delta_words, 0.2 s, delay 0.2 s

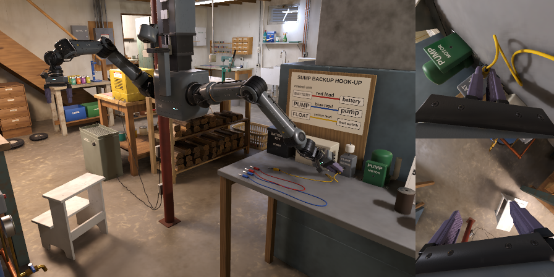R -757 295 1529, 0 100 -7, -100 0 -2, 94. L 609 602 1319, 80 59 9, -53 64 55, 13. Base. Camera 653, 0 31 95, 100 1 0

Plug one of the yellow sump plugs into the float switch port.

L right 10 up 2 away 12 ccw 1 close 13 B500500500
